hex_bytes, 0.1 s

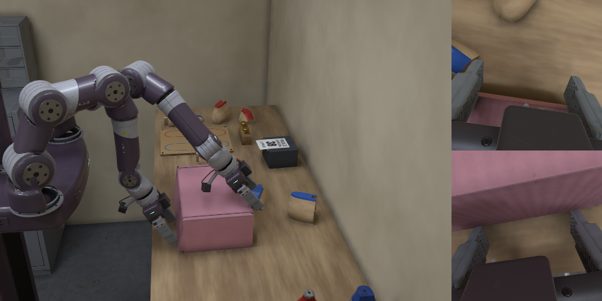R -163 922 1219, 46 89 6, 13 0 -99, 94. L 89 829 1261, 61 79 10, 14 2 -99, 94. Base. Camera 949, 0 47 88, 100 0 0

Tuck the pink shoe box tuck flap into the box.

8008008008008008000007FC7FB7FC800800800000800800800
